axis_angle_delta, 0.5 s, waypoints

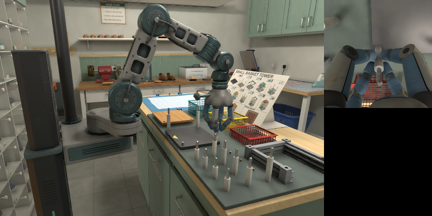R 470 -229 88, 1 1 -100, 80 60 2, 16, tips 0 -17 158, 19 0 157, 0 18 158, -16 0 157. Base. Camera -86 -868 391, 42 87 -26, 90 -43 -1

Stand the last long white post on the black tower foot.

position: 0.0 0.0 3.7; gripper: 4.1; thumb: 0.0 -1.3 0.0; index: 1.0 0.0 0.1; middle: 0.0 1.2 0.0; ring: -1.4 0.0 0.0
base: 0.0 0.0 0.0
